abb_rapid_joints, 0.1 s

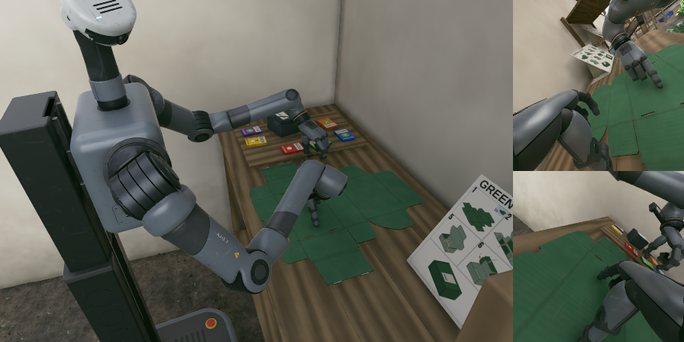R joints 26 16 -32 91 56 -77 -47, 528 2 835, 0 2 -100, 5 100 2, 72, tips 17 -14 121, 29 105 124, 6 44 75, -13 40 66. L joints 35 29 -10 72 78 -76 -61, 657 189 902, 9 -24 -97, -32 91 -25, 33, tips 17 -13 110, 27 -80 112, 6 -43 75, -13 -41 67. Torso joints 696. Base. Camera 114 -771 1613, 25 78 -57, 94 -34 -6
T_ROB_R: MoveAbsJ [26.5,16.1,-31.7,91.5,56.0,-77.1,-46.8], vmax, fine, tool0;
T_ROB_R: g_MoveTo 71.8;
T_ROB_R: Set_thumb [16.7,-14.1,121.4];
T_ROB_R: Set_index [29.0,105.0,123.5];
T_ROB_R: Set_middle [5.6,43.5,75.3];
T_ROB_R: Set_ring [-13.1,39.8,66.5];
T_ROB_L: MoveAbsJ [35.0,28.8,-9.8,72.2,77.7,-75.9,-60.8], vmax, fine, tool0;
T_ROB_L: g_MoveTo 32.6;
T_ROB_L: Set_thumb [17.3,-12.8,110.2];
T_ROB_L: Set_index [27.0,-80.3,111.7];
T_ROB_L: Set_middle [5.6,-43.5,74.9];
T_ROB_L: Set_ring [-13.1,-40.5,66.8];
Set_torso [695.8];
Set_base [0.0,0.0,0.0];

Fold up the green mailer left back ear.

T_ROB_R: MoveAbsJ [26.3,16.0,-31.5,91.0,56.4,-76.7,-47.5], vmax, fine, tool0;
T_ROB_R: g_MoveTo 69.8;
T_ROB_R: Set_thumb [16.8,-12.7,121.9];
T_ROB_R: Set_index [29.1,105.0,123.5];
T_ROB_R: Set_middle [5.6,43.5,75.2];
T_ROB_R: Set_ring [-13.0,39.8,66.4];
T_ROB_L: MoveAbsJ [35.1,28.5,-10.0,71.9,77.5,-75.6,-60.8], vmax, fine, tool0;
T_ROB_L: g_MoveTo 32.7;
T_ROB_L: Set_thumb [17.3,-12.6,110.8];
T_ROB_L: Set_index [26.7,-80.5,111.7];
T_ROB_L: Set_middle [5.6,-43.5,75.0];
T_ROB_L: Set_ring [-13.2,-40.7,67.1];
